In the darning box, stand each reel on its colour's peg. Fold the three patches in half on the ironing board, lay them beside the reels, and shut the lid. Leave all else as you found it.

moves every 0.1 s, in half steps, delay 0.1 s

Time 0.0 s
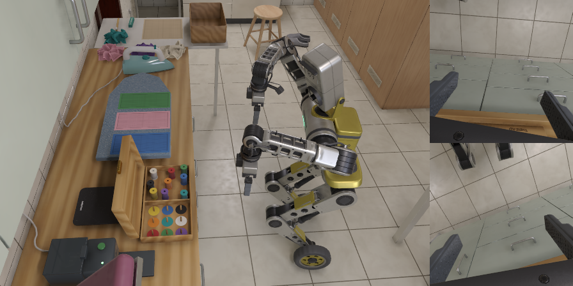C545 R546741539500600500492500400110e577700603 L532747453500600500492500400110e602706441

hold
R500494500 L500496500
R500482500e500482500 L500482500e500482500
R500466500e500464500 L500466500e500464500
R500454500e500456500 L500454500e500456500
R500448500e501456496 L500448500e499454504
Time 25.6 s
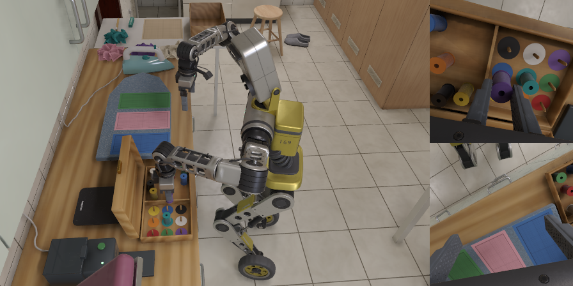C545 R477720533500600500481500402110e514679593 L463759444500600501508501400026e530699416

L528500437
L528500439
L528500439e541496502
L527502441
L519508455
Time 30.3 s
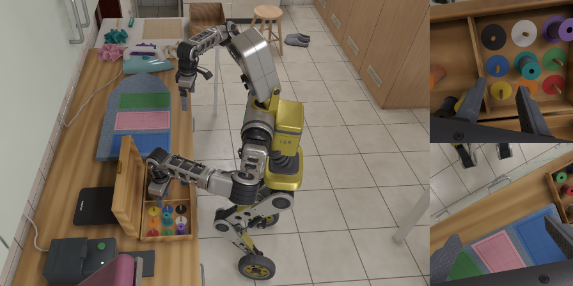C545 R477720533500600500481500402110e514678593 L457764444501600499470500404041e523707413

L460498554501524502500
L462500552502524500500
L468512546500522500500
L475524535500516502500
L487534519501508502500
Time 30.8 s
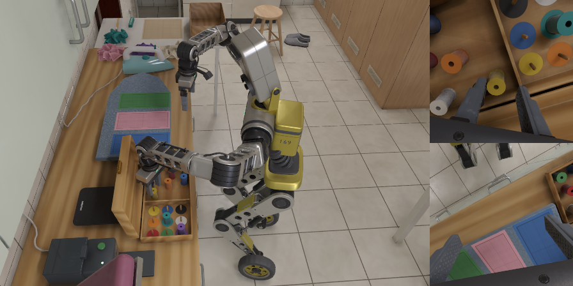C545 R477720533500600500481500402110e514679593 L447766458501600499451500413041e509699423

L497540505
L500534500
L500524500500500500500
L500512500
hold
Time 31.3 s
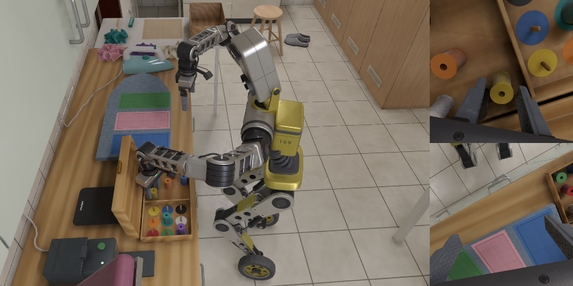C545 R477720533500600500481500402110e514679593 L446774459500600500449500414041e506701424

L500500498
hold
hold
hold
L500500500500500500483
hold
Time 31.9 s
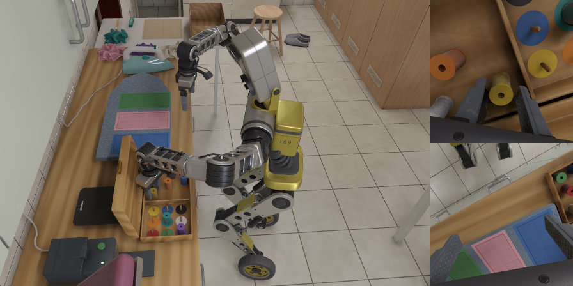C545 R477720533500600500481500402110e514679593 L446774459500600500449500414041e506701423

hold
L500500500500500500494
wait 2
L500488500
L500474500
L500460502
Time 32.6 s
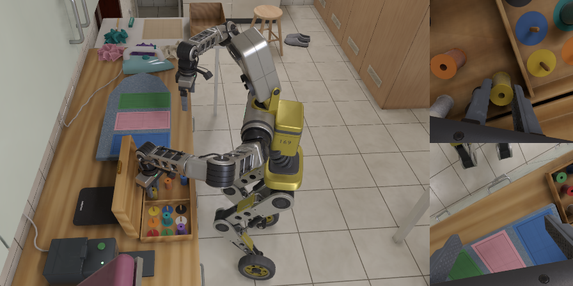C545 R477720533500600500481500402110e514679593 L446773459500600500449500414027e506701423

L500452500
L500452498500498500500
L500456494500494500500
L501472488500486500500
L502490482500480500500
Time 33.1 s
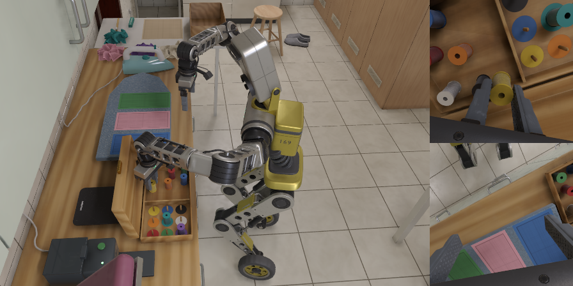C545 R477720533500600500481500402110e514679593 L446761458500600500452500412027e509698424

L501500478500476500500
L501500478500474500500
L501500478500474498500
L501500478500476500500
L503500478498476500500
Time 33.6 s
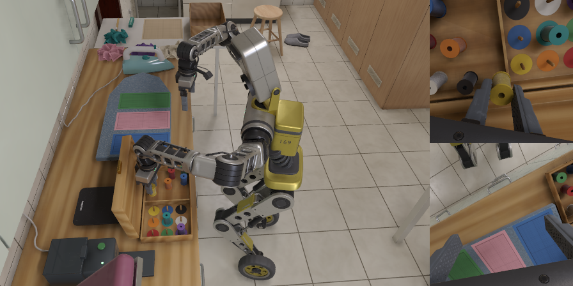C545 R477720533500600500481500402110e514679593 L446760452500600500473500404027e511698422

L503500478498476500500
L501500478500476500500e511496499
L501500478500476500500
L503500478500476500500
L503502480500476500500
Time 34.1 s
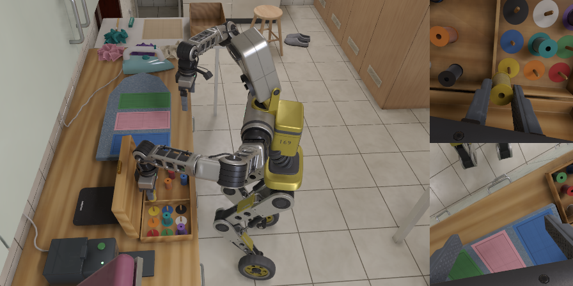C545 R477720533500600500481500402110e514679593 L447760446500600500496500400027e514698421

L501510486500482500500
L500520492500490500500
L501522496
L500520498
hold
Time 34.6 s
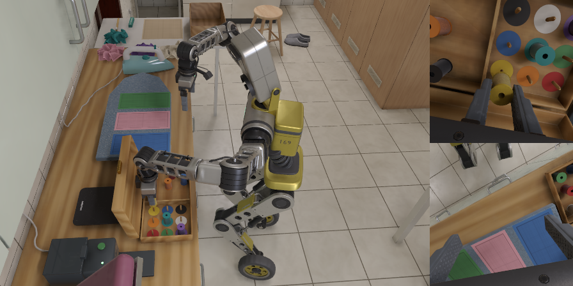C545 R477720533500600500481500402110e514679593 L447764444500600500507500400027e515700420

hold
L500500500
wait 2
L500502500
L500506500
L500512500
L500516500
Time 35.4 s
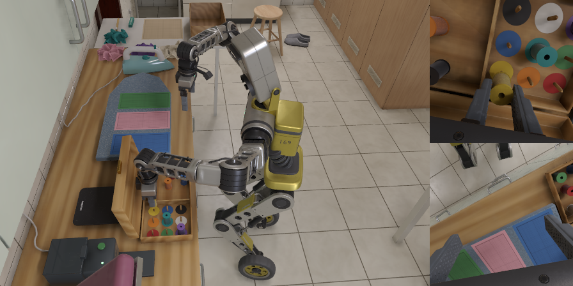C545 R477720533500600500481500402110e514679593 L447766443500600500507500400027e515700419

L498518500
L498518500
L500520500
L500520500
L500516500
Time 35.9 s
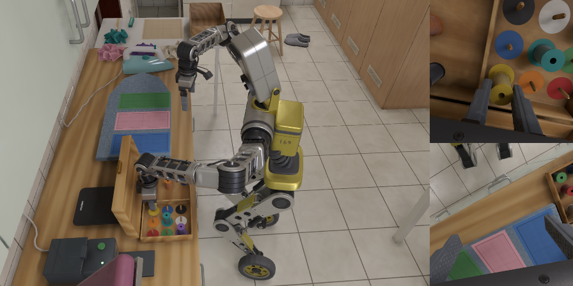C545 R477720533500600500481500402110e514679593 L447771443500600500507500400027e514702419

L500514500
L500510500
L500508500
hold
hold
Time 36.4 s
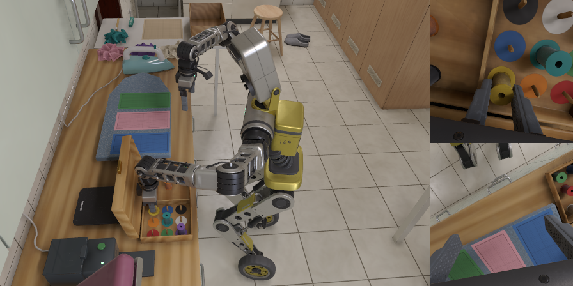C545 R477720533500600500481500402110e514679593 L447774443500600500507500400027e513703418

hold
L500500500500500500513
hold
hold
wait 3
L500488500
